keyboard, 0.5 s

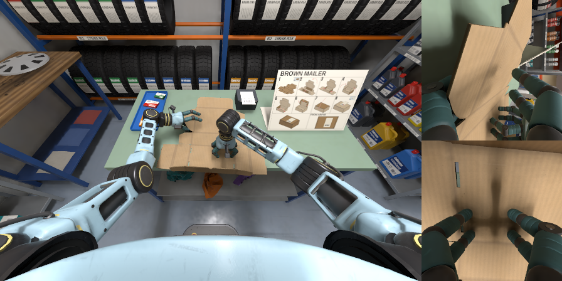R 64 593 344, 1 100 0, -100 1 -2, 49, tips 19 -35 131, 19 30 130, -19 32 130, -19 -35 131. L -76 545 505, 86 41 31, 44 -90 -3, 56, tips 19 36 131, 19 -36 131, -19 -36 131, -19 36 131. Base. Head 0 55. Camera 1490, 0 82 57, 100 0 0

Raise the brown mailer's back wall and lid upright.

R> z5 L> d2 r40 s51 i26 e15 j4
